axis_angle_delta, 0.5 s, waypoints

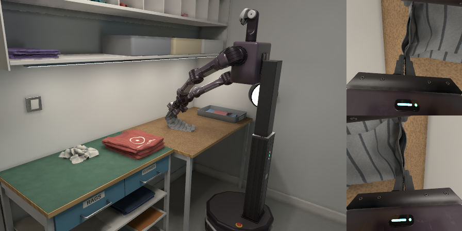R 690 -58 903, 61 0 -79, 79 0 61, 3. L 693 56 904, 62 0 -79, -79 0 -62, 3. Base. Camera -583 1744 1517, 56 -78 -28, -80 -59 3

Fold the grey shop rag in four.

right position: -0.1 0.0 0.2; gripper: 0.3
left position: -0.2 0.1 0.2; gripper: 0.1
base: 0.6 0.0 0.0
